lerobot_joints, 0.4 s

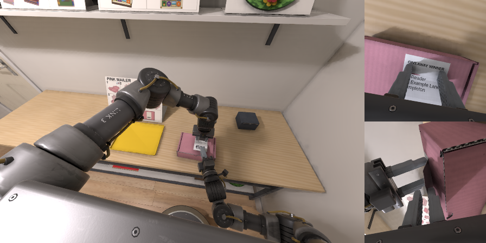R joints 18 20 -90 105 66 -23 -78, 464 -30 92, 93 33 -12, -12 -3 -99, 11. L joints 89 -8 -121 75 -59 -3 -5, 546 -20 81, 17 -1 -98, -1 -100 0, 44. Torso joints 807. Base. Head 11 49. Camera 125 15 700, 65 13 -75, 19 -98 0
{"right_j1.pos": 18.3, "right_j2.pos": 19.7, "right_j3.pos": -89.7, "right_j4.pos": 105.2, "right_j5.pos": 66.4, "right_j6.pos": -22.7, "right_j7.pos": -78.3, "right_grip.pos": 10, "left_j1.pos": 89.4, "left_j2.pos": -8.3, "left_j3.pos": -120.6, "left_j4.pos": 75.1, "left_j5.pos": -59.1, "left_j6.pos": -2.9, "left_j7.pos": -5.1, "left_grip.pos": 40, "t1.pos": 807.0, "forward.pos": 0.0, "left.pos": 0.0, "turn_left.pos": 0.0, "pan.pos": 11.2, "tilt.pos": 48.7}

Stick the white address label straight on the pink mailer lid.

{"right_j1.pos": 18.1, "right_j2.pos": 19.7, "right_j3.pos": -89.8, "right_j4.pos": 105.5, "right_j5.pos": 66.7, "right_j6.pos": -22.6, "right_j7.pos": -78.7, "right_grip.pos": 15, "left_j1.pos": 89.0, "left_j2.pos": -8.6, "left_j3.pos": -121.0, "left_j4.pos": 74.3, "left_j5.pos": -58.9, "left_j6.pos": -2.9, "left_j7.pos": -5.4, "left_grip.pos": 40, "t1.pos": 806.5, "forward.pos": 0.0, "left.pos": 0.0, "turn_left.pos": 0.0, "pan.pos": 11.2, "tilt.pos": 48.7}
